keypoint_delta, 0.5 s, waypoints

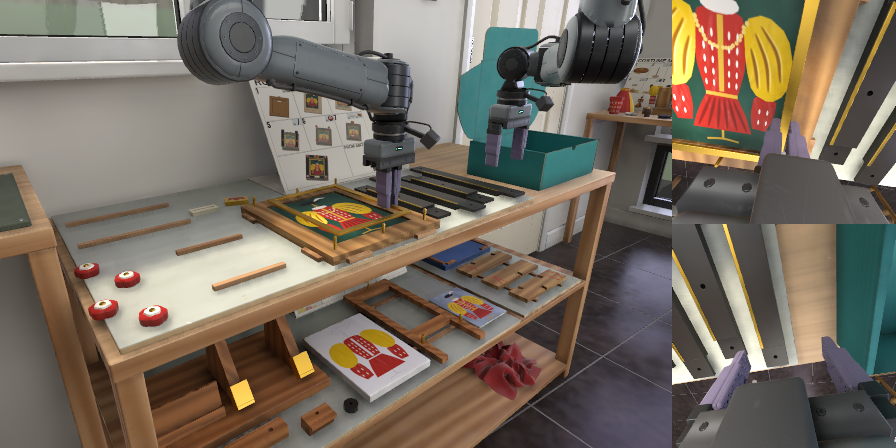R 397 234 1026, 0 100 0, 79 0 62, 94. L 101 276 838, 0 100 0, 79 0 62, 11. Base. Camera 326, 0 36 93, 100 1 0

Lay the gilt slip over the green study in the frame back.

R500500499500500502500500501 L498508499495500499512501512 B500500500
